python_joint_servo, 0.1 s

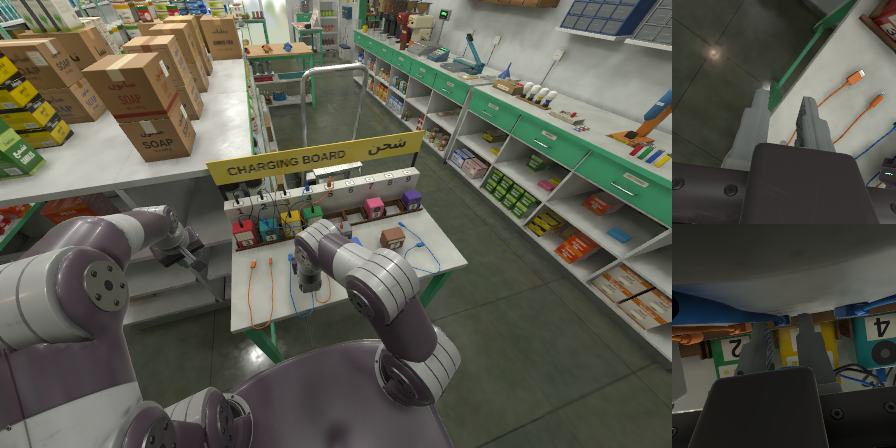R joints -26 43 51 78 -150 53 -5, 557 -41 19, 87 -1 -50, 1 100 -1, 24. L joints 8 -8 51 83 -11 37 26, 472 273 234, 29 15 -95, 45 -89 0, 26. Torso joints 702. Base. Camera 18 -22 776, 64 -19 -74, -29 -96 0
right.servo_j([-0.459, 0.758, 0.887, 1.355, -2.626, 0.925, -0.088])
right.gripper.move(0.024)
left.servo_j([0.143, -0.147, 0.892, 1.447, -0.185, 0.642, 0.459])
left.gripper.move(0.026)
torso.move(0.702)
base.move(0.000, 0.000, 0.000)

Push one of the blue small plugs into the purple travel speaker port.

right.servo_j([-0.460, 0.767, 0.886, 1.347, -2.626, 0.924, -0.089])
left.servo_j([0.143, -0.144, 0.892, 1.445, -0.184, 0.643, 0.459])
